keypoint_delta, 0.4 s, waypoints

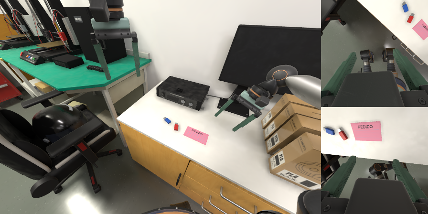R 287 369 326, -41 91 -2, 69 30 -66, 80. L -117 154 334, 0 100 0, 97 0 25, 80. Camera 547, 0 66 75, 100 0 0

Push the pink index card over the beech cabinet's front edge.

R396539534566542502538491468 L500500500
